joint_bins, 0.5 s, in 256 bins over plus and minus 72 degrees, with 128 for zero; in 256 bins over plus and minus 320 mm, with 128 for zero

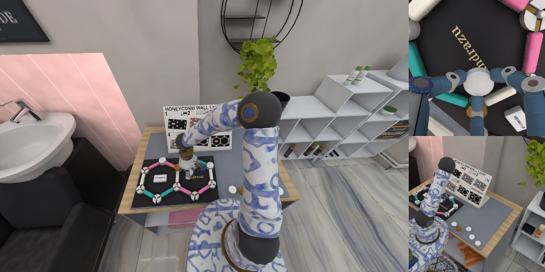R joints 7 34 47 122 -38 40 -51, 388 201 73, 0 0 -100, -44 90 0, 35, tips 0 -23 146, 24 14 146, -21 13 146. Torso joints 505. Base. Head -4 47. Camera 19 145 748, 68 -5 -73, -7 -100 0

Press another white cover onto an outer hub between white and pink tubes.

93 139 114 97 136 140 175 35 128 132 125 124 126 122 132 126 122 128 128 128 128 128 128
